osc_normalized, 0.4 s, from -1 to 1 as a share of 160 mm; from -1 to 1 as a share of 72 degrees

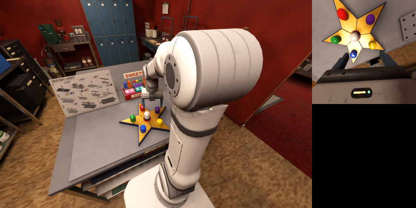R 428 -73 1084, 1 -1 -100, -40 -92 0, 95. Base. Camera -2 113 1529, 66 -32 -68, -44 -90 0

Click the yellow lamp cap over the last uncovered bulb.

[0.142, 0.134, 0.045, 0.000, 0.000, 0.000, -1.00, 0.000, 0.000, 0.000]
